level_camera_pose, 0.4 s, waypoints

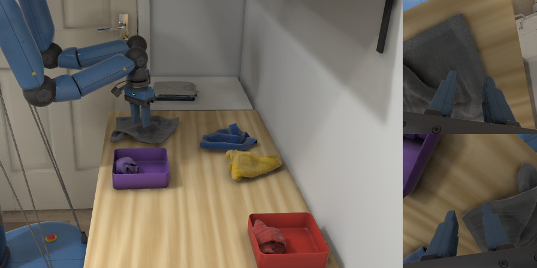R -181 705 1573, 5 100 1, -79 4 61, 36. L -215 730 1807, 2 100 0, 43 -1 90, 38. Base. Camera 1590, 1 43 90, 100 -3 0
R455676643505600501421504561036 L446682702502600500543499590038 B500500500

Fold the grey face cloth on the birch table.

R462681648499600501413499550036 L461682702499600500580501560038
